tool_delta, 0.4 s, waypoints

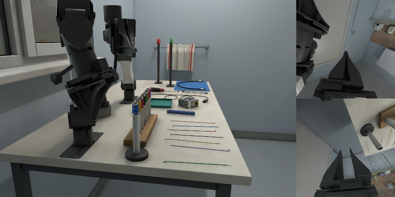R -143 172 530, 33 94 -11, 43 -4 90, 24. L -41 33 619, 43 5 -90, 90 2 43, 1. Camera 335, 0 24 97, 100 0 0

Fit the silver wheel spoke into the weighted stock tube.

R500500500500500500499 L582505507499502502499
